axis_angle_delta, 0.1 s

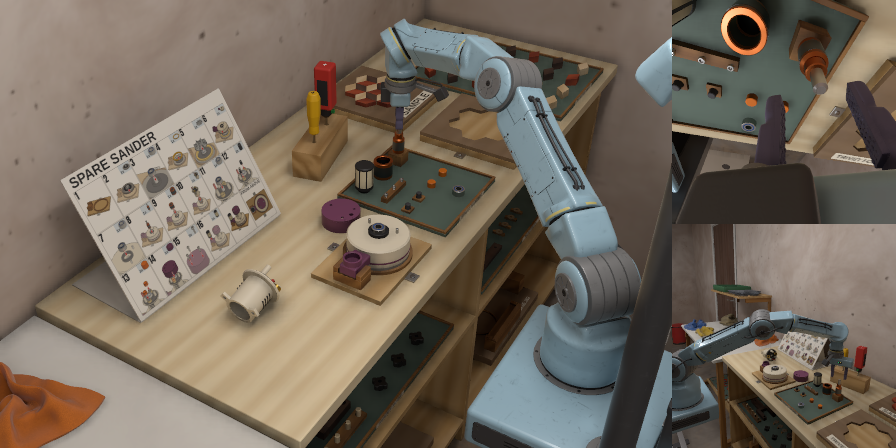R 636 -356 950, 0 0 -100, 50 -87 0, 46. Base. Camera -183 1172 1948, 44 -67 -60, -84 -54 -1

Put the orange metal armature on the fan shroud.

position: 0.4 -1.0 -0.9; rotation: -0.77 -0.64 0.07 0.3
